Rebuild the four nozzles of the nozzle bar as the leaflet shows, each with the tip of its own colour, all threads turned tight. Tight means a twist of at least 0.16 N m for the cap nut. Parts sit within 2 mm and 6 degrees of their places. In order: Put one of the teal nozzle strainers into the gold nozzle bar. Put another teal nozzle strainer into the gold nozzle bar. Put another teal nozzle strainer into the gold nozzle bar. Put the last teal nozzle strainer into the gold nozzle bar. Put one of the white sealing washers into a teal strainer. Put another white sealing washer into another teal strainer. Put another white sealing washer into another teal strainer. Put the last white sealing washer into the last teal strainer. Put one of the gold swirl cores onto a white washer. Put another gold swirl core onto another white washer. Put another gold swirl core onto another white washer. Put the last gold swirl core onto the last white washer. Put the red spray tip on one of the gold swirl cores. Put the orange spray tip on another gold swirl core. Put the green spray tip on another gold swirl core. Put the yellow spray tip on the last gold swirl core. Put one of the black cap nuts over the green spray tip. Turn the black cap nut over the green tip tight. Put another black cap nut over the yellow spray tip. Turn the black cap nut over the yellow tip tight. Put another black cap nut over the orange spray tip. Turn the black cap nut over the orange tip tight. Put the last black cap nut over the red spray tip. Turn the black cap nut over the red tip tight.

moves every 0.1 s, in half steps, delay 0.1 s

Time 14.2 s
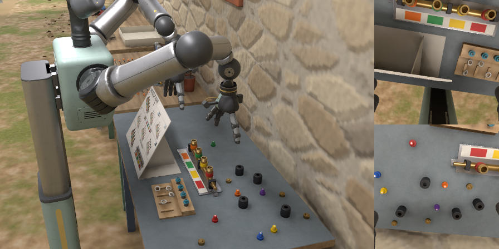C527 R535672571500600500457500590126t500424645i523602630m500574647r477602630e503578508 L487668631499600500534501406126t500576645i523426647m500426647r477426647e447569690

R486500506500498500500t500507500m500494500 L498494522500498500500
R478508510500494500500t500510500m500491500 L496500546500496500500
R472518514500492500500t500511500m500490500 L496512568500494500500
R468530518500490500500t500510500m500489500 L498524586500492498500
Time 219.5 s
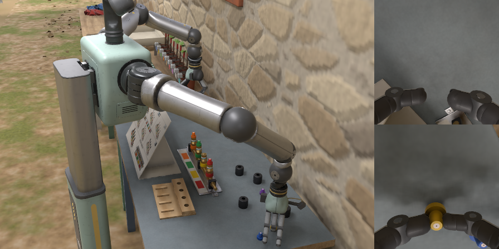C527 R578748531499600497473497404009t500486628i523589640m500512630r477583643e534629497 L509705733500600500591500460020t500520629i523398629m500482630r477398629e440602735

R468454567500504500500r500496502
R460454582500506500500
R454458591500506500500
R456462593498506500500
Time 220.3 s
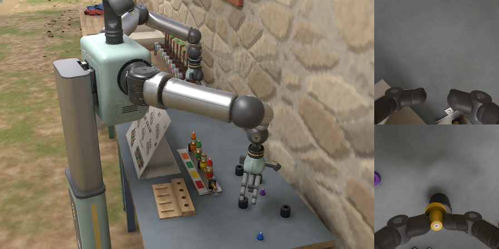C527 R561731567499600497464497407009t500486628i523589640m500512630r477578645e541624507 L508706733500600500591500460020t500520629i523398629m500482630r477398629e440602735

R452466593500508500500e531492572
R453470589500508500500e529492576
R450468591500508500500e528480586
R446470590500508500500e525470592
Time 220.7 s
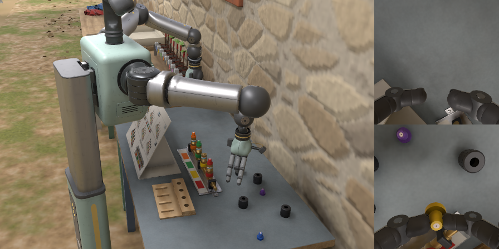C527 R551724588499600497458497409009t500486628i523589640m500512630r477578645e548622522 L508705733500600500591500460020t500520629i523398629m500482630r477398629e440602735

R443472588500508500500e519476591
R439476583500508500500e512472594
R437480573500506500500e505476593
R434486564500506500500e502490581
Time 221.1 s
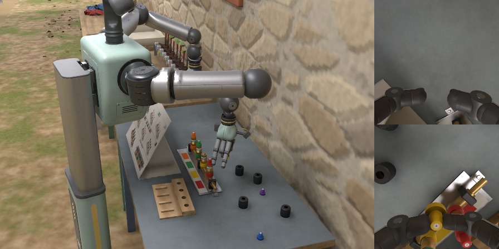C527 R538718608499600497453497412009t500486628i523589640m500512630r477578645e552616543 L508705733500600499591500460020t500520629i523398629m500482630r477398629e440602735

R427494555502506500500e497506574
R425500549502504500500e493498576
R435508538e489488573
R450512530500502500500e491496557
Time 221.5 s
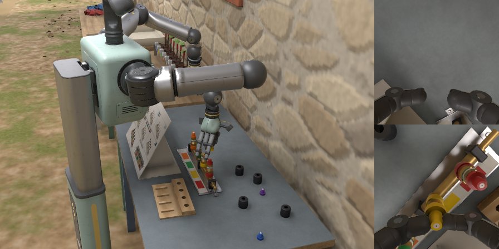C527 R523718620499600497450497413009t500486628i523589640m500512630r477578645e551615560 L508705733500600499591500460020t500520629i523398629m500482630r477398629e440602735

R468516516e494512535
R485514504e498512514
hold
hold
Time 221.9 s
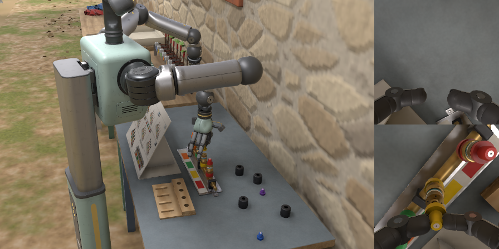C527 R517721624499600497449497414009t500486628i523589640m500512630r477578645e550615569 L508705733500600499591500460020t500520629i523398629m500482630r477398629e440602735

hold
R498498500
R498500500
R500508500500500502500
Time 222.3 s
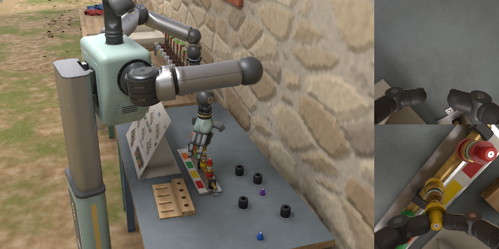C527 R517721624499600497449497414009t500486628i523589640m500512630r477578645e550615569 L508705733500600499591500460020t500520629i523398629m500482630r477398629e440602735

R500516500498500502500
R498520498498500502500
R498518498
R498512498
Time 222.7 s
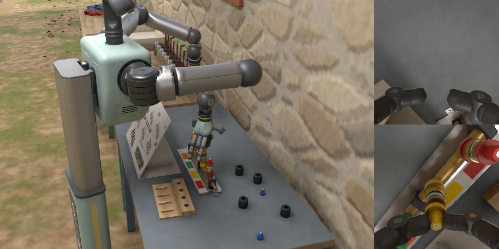C527 R517725624497600496449495414009t500486628i523589640m500512630r477578645e549617571 L508705733500600499591500460020t500520629i523398629m500482630r477398629e440602735

R498508498
hold
hold
Rt500503499m500494497
Rt500501500m500498499
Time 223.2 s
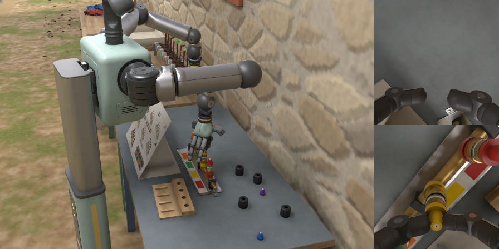C527 R517726624497600496449495414009t500486628i523589640m500512630r477578645e549619571 L508705733500600499591500460020t500520629i523398629m500482630r477398629e440602735

Rt500499500m500500501
Rm500501500
Rt500499500
Rt500499500m500501500
Rt500496500m500503500
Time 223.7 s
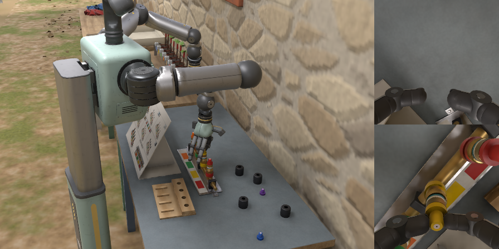C527 R517726624497600496449495414012t500484628i523589640m500514630r477578645e549619571 L508705733500600499591500460020t500520629i523398629m500482630r477398629e440602735

Rt500496500m500503500
hold
Ri500506496m500502500r500511494
R499496496i500510493r500514492
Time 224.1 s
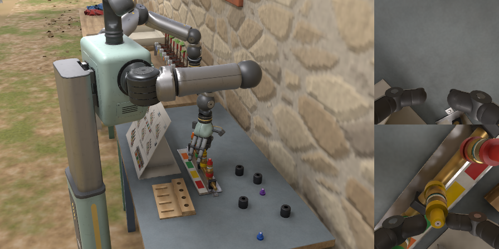C527 R517726624497600496449495414018t500481628i523589640m500517630r477578645e549619571 L508705733500600499591500460020t500520629i523398629m500482630r477398629e440602735

R500478496t500500501i500510492r500517489
R500456498i500509493r500513491
R498446498t500500501i500507494r500511492
R498450498i500507494r500507494
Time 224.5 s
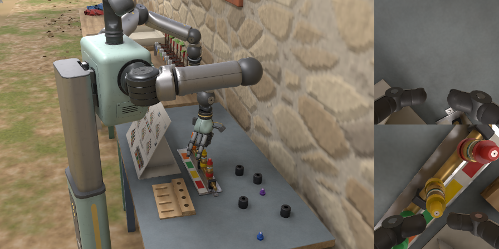C527 R517720624497600496449495414019t500481629i523597634m500518630r477596634e550616570 L508705733500600499591500460020t500520629i523398629m500482630r477398629e440602735

R498470498i500504496r500505496
R498490498
hold
hold
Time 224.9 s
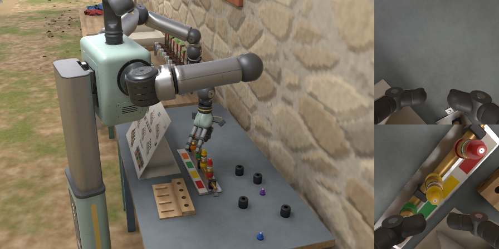C527 R517715624497600496449495414020t500480629i523602630m500518630r477603629e549612569 L508705733500600499591500460020t500520629i523398629m500482630r477398629e440602735

hold
hold
R501500494
hold
R501500494
